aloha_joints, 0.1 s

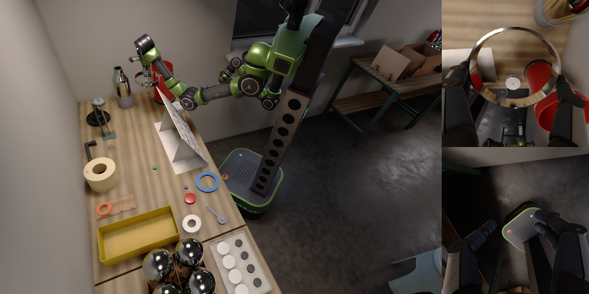R joints 1 -8 134 32 -98 138, 411 -169 37, 0 0 -100, -59 -81 0, 64, tips 0 -41 146, 12 40 147, -12 40 147. L joints 9 49 90 30 -108 146, 693 269 256, 1 3 -100, 75 -67 -1, 126, tips 0 78 144, 12 -78 144, -12 -78 144. Torso joints 447. Base. Camera -206 1133 1041, 27 -62 -74, -86 -50 11
[0.156, 0.851, 1.571, 0.521, -1.878, 2.544, 1.00, 0.000, 0.078, 0.144, 0.012, -0.078, 0.144, -0.012, -0.078, 0.144, 0.020, -0.136, 2.331, 0.562, -1.719, 2.400, 0.50, 0.000, -0.041, 0.146, 0.012, 0.040, 0.147, -0.012, 0.040, 0.147, 0.447, 0.000, 0.000, 0.000]

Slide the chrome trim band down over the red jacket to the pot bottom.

[0.108, 0.933, 1.526, 0.568, -1.908, 2.588, 0.98, 0.000, 0.067, 0.148, 0.012, -0.070, 0.148, -0.012, -0.071, 0.147, 0.020, -0.136, 2.331, 0.562, -1.718, 2.399, 0.51, 0.000, -0.041, 0.146, 0.012, 0.040, 0.147, -0.012, 0.040, 0.147, 0.447, 0.000, 0.000, 0.000]
